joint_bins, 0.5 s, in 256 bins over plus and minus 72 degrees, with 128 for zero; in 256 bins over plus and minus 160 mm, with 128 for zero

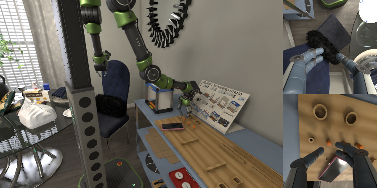R joints 14 17 58 33 -84 70, 532 -285 66, 0 -11 -99, -1 -99 11, 28, tips 0 -23 145, 12 22 147, -12 22 146. L joints 59 12 95 -42 -109 -94, 248 638 254, 0 0 -100, -93 37 0, 32, tips 0 25 145, 12 -25 146, -12 -25 147. Torso joints 831. Base. Camera -256 -867 582, 53 77 -34, 82 -57 -2

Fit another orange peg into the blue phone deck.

128 131 117 129 135 124 57 128 128 128 128 128 128 128 128 128 128 128 128 128 128 128 66 128 128 128 128 128 128 128 128 128 128 128 128 128
